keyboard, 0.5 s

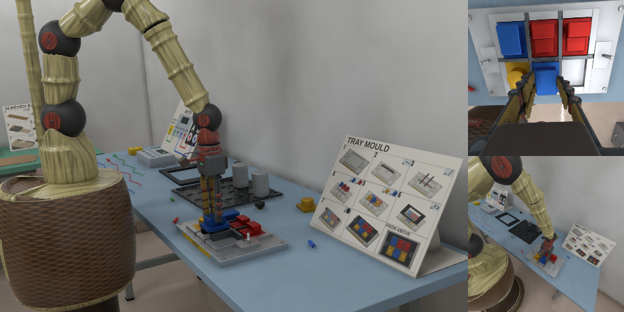R -90 484 1368, -1 100 1, 45 1 -89, 41. Base. Camera 1376, -2 23 97, 100 7 0

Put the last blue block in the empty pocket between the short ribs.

> f11 x12
